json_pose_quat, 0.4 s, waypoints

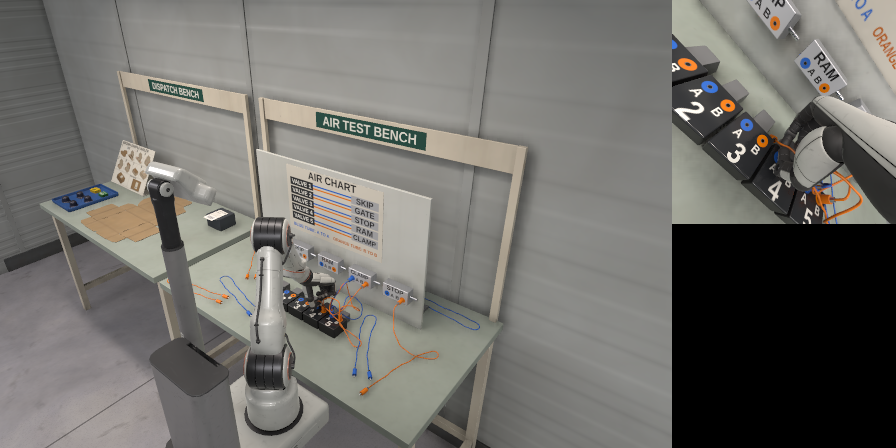R 571 281 894, 2 -14 -99, 99 17 -1, 0, tips 24 57 155, 26 78 158, 8 62 105, -14 57 93, -30 55 85. Base. Camera -537 -763 2063, 67 57 -46, 64 -77 -2
{"arm": {"position": [0.571, 0.281, 0.894], "rotation": [0.052, 0.643, 0.762, -0.049], "gripper": 0.000, "thumb": [0.024, 0.057, 0.155], "index": [0.026, 0.078, 0.158], "middle": [0.008, 0.062, 0.105], "ring": [-0.014, 0.057, 0.093], "little": [-0.030, 0.055, 0.085]}, "base": [0.000, 0.000, 0.000]}

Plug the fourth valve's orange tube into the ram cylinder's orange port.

{"arm": {"rotation": [0.052, 0.644, 0.762, -0.047], "thumb": [0.024, 0.060, 0.155], "index": [0.026, 0.077, 0.157], "ring": [-0.014, 0.057, 0.094], "little": [-0.030, 0.055, 0.084]}, "base": [0.001, 0.000, 0.000]}
